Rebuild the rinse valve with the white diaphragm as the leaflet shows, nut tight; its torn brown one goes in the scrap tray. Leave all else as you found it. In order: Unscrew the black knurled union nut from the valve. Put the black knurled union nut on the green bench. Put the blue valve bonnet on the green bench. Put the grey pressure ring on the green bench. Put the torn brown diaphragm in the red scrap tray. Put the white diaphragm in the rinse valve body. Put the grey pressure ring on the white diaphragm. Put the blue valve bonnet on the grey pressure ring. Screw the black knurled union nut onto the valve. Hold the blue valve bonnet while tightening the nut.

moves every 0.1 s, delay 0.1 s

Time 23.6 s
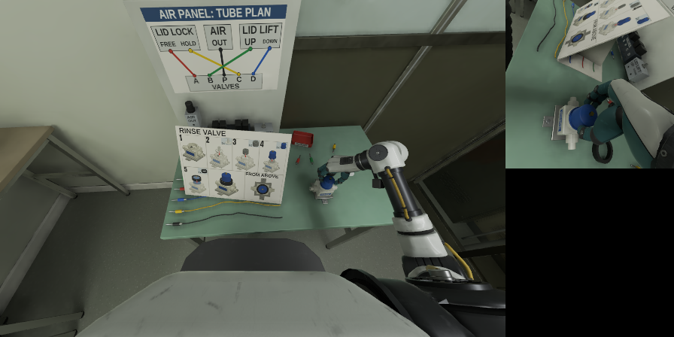C556 R574650336500600500407500536037t515520625i524572626m506572626r490540566l479539560e597614252

Rt500505499i499496499m500495499r500500499l500500499
Rt501512497i499493498m500493497r500500497l501500497
Rt501517496i499492498m500492497
Rr500500497l501501497
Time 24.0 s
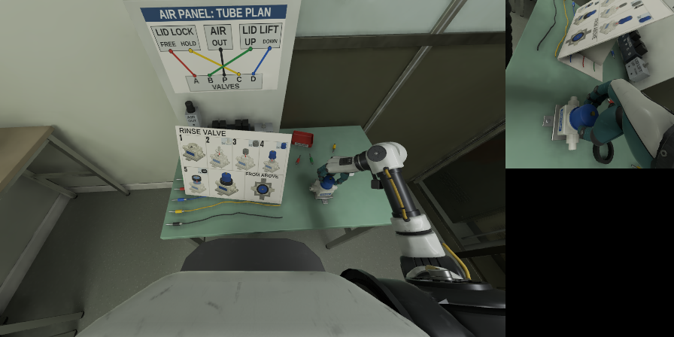C556 R574651336500600500407500536035t515520624i524570625m506570625r490540564l479539558e596614252

Rt501517497i499491499m500492498r500500497l501501497
Rr500500497
Ri499491498r500500497l500500498
hold
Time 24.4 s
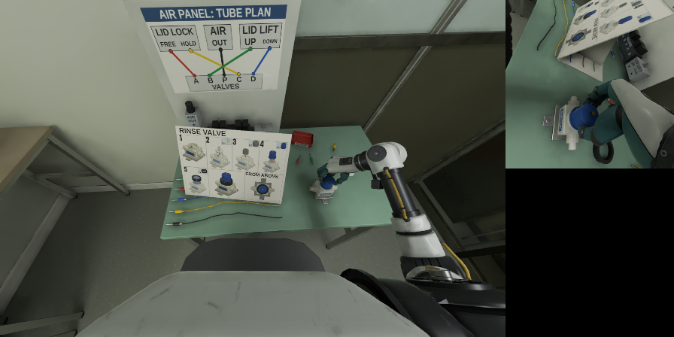C556 R574651336500600500407500536034t515520624i524570626m506570625r490540561l479540554e596614252

R499498500r500501497l500500498
R499491500
R499482500
R500472499r499501499l500501499
R505469497
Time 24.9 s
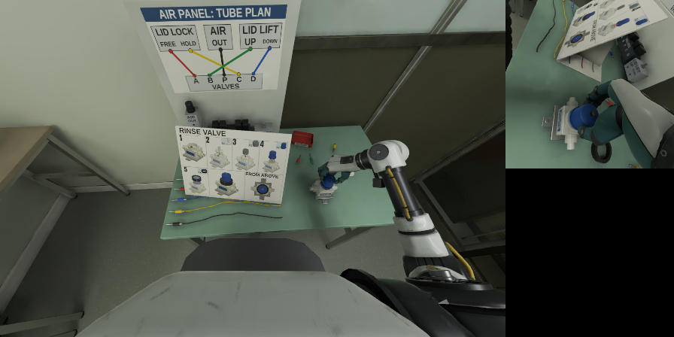C556 R574648336500600500407500536034t515520624i524570625m506569625r490541557l479540552e598613252

R522478493
R539491488t502517496r500501499l500501499
R550500485
R550503485
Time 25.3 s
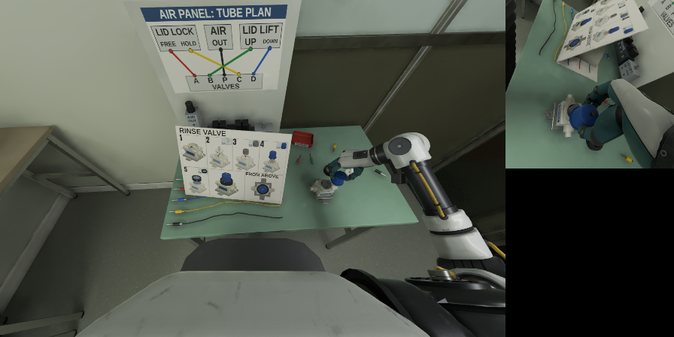C556 R583640334501600500407500536034t515520624i524570625m506569625r490542557l478541551e610600249

R542512488
R532523490
R516535494
R504540498
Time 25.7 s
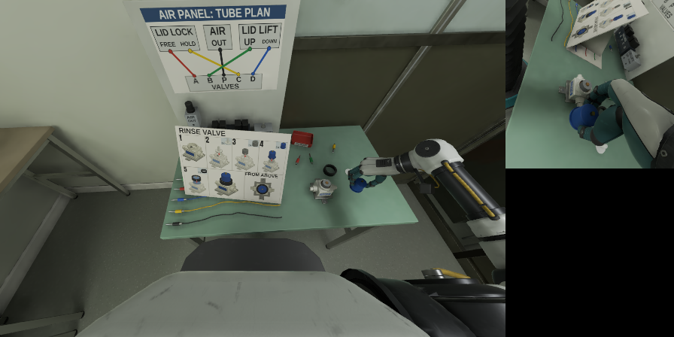C556 R600646329500600500407500536034t515520624i524570625m506569625r490542556l478542551e617588245

R499538500
R498529500
R499520500
R498513500
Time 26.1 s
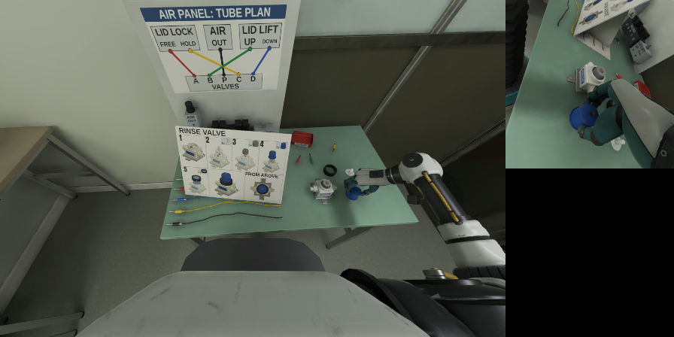C556 R602661328500600500407500536034t515520624i524570625m506569625r490542556l478542551e610600246

R499506500
hold
R499499499
hold
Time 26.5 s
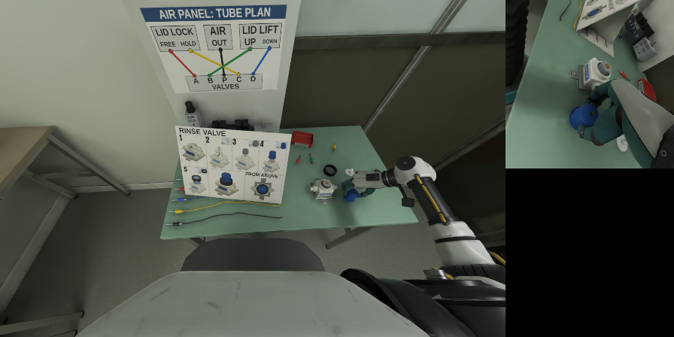C556 R602665328500600500407500536034t515520624i524570625m506569625r490542556l478542551e608603247

hold
Rt501509499i499496499m500496499
R499498500t500501500i500500501m500499500
Rt500498500i500502500m500502500
Rt500496500i500504500m500504500
Rt500490500i500512500m500512500r500499502l500499501
R499497500i500511500m500511500r500497503l501498505
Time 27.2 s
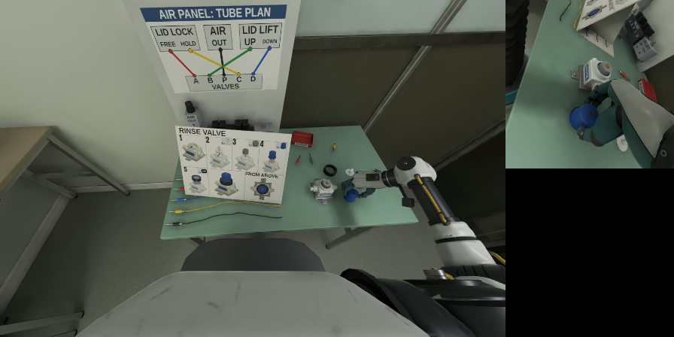C556 R602665328500600500407500536042t515517624i524574626m506573625r490542556l478542551e608603246

R499491500t500496500i499507500r500499506l500499504
R499482500r500499504l501498504
R498471500l500499504
R495465500t500501500i500499500r500500502l501499504
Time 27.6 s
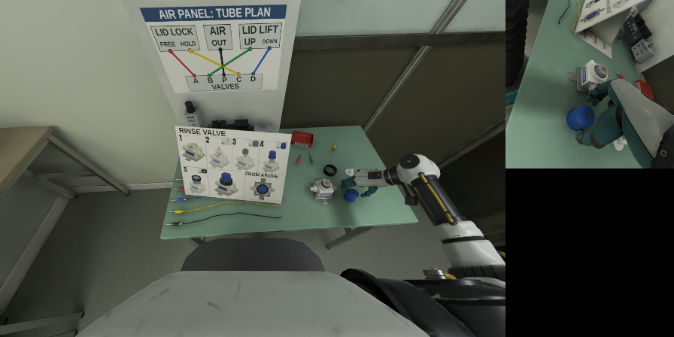C556 R602660328500600500407500536057t515511624i524583626m506583625r490540562l479539556e609601246

R485466504r500500502
R472473508r500500502
R460484511r500500502
R454494513r500500502
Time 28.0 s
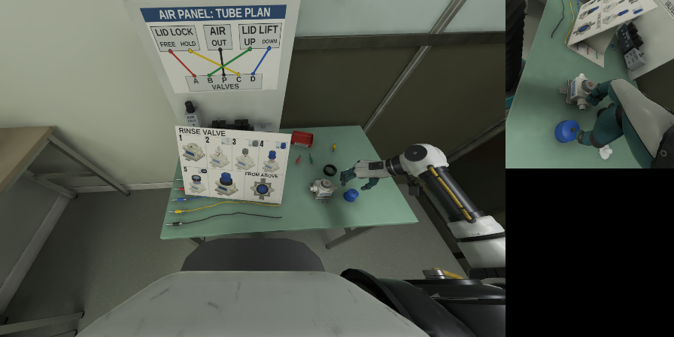C556 R594648331500600500407500536056t515511624i524582626m506583625r490540564l479539559e613595246

R453499513
R458501512
R470504508
R481506505
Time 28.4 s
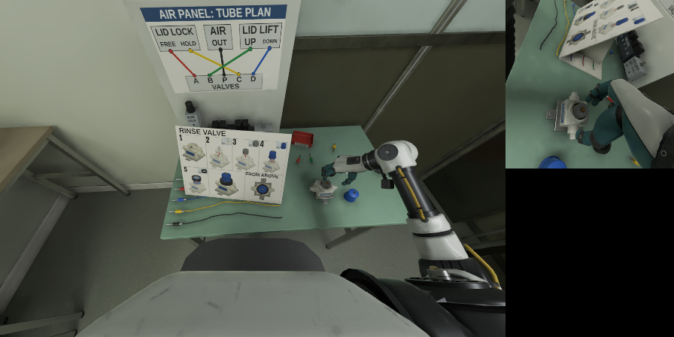C556 R577648335500600500407500536056t515511624i524582626m506583625r490540566l479539559e602609250

R491505502
hold
hold
hold
R498505499t500512500i500489500m500488500
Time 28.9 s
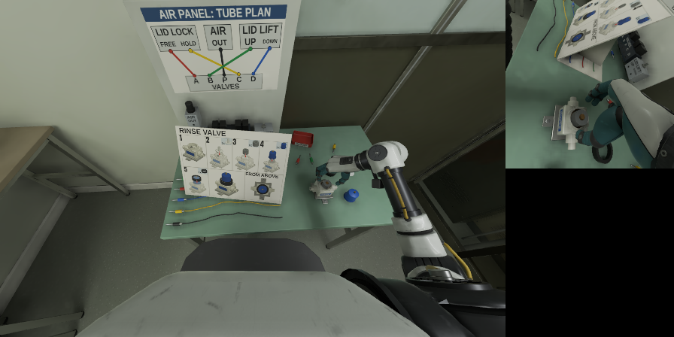C556 R574650336500600500407500536056t515511624i524582626m506583625r490540566l479539559e597614252

R498511499
R499512499t500511500i500487500m500488500
R500508500t500510500m500489500
R499504500t500508500i500493500m500495500
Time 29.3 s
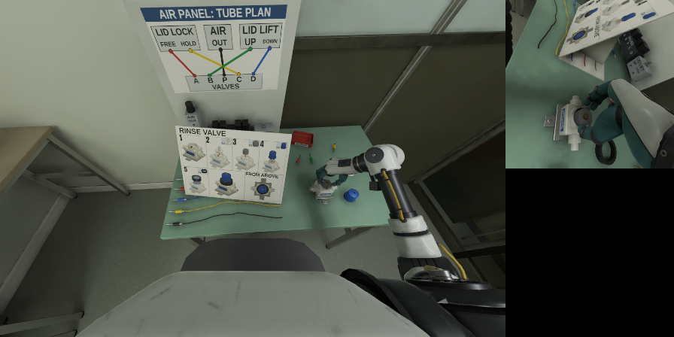C556 R574654336500600500407500536033t515522624i524571626m506571626r490540566l479539559e595615252

Rt500499500m500495500
Rt500502499i500496499m500499499
Rt501508498i499495498m500497498r500501498l500501498
Rt501513497i499495498m500497498r500500497l501500497
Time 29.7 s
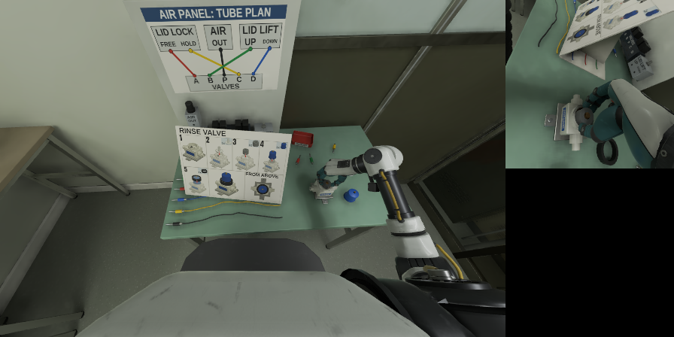C556 R574655336500600500407500536026t515524625i524565626m506565626r490540566l479539559e594616252

Rr500500497l501500497
Ri499493498m500495499r500500497l501500497
Rr500500497
Rt502511497r500500497l500500498
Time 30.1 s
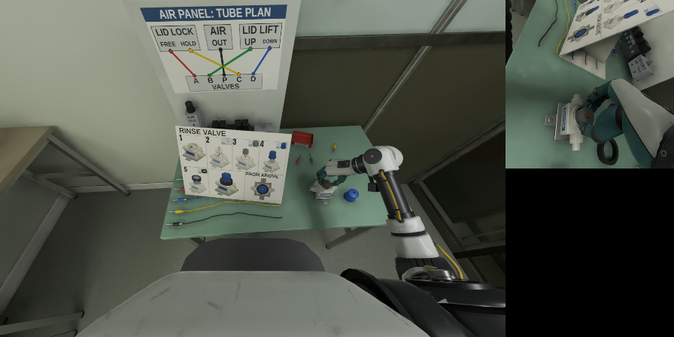C556 R574655336500600500407500536024t515526624i524566625m506565625r490540562l479539556e594616252

R499497500r500500497l500500498
R499490500
R499481500r500501498l500501498
R498472500
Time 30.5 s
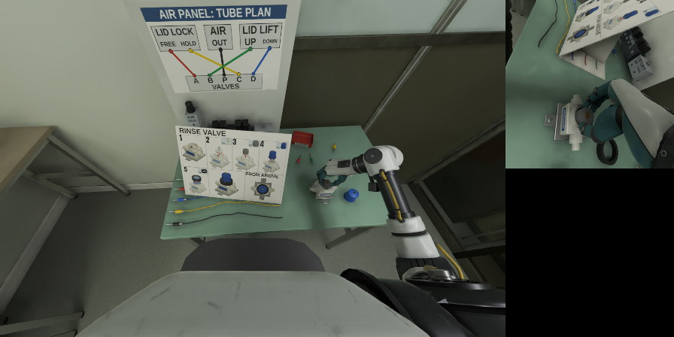C556 R574654336500600500407500536024t515526624i524565625m506565625r490540559l479539553e595616252

R494469498
R479477491r499501499l500501499
R463489483
R451498479
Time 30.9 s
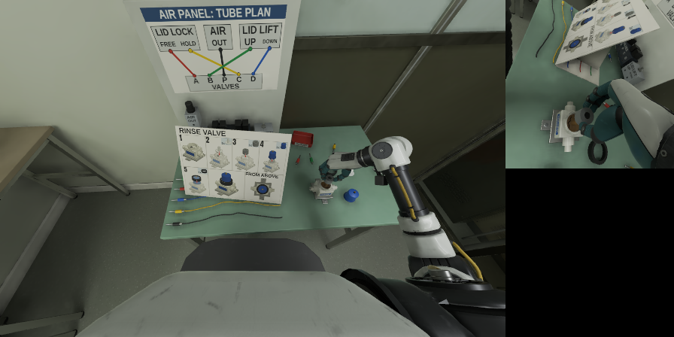C556 R571644335500600500407500536024t515526624i524565625m506565625r490541557l479540552e599612252

R449502478r500501499l500501499
R455512480
R466523485
R479535492
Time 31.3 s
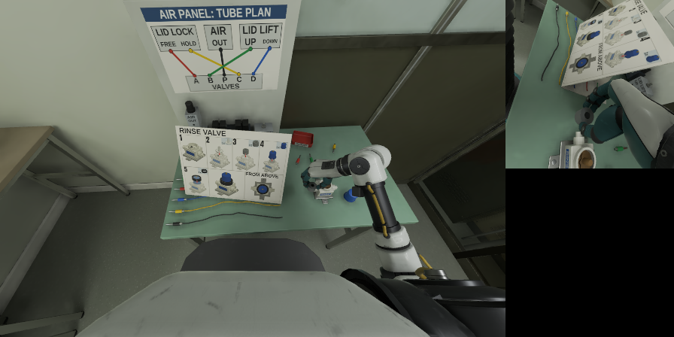C556 R552645326500600501407500536024t515526624i524565625m506565625r490542556l478542551e585624247

R492540497499500500500
R499538500
R500532500
R499522500
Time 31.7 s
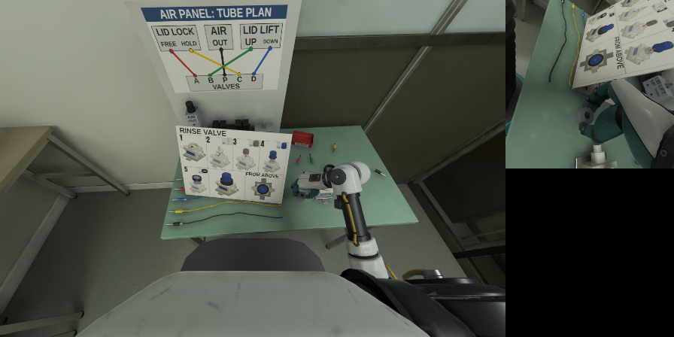C556 R547661324500600499407500536024t515526624i524565625m506565625r490542556l478542551e571631242

R499514500
R499506500
hold
hold
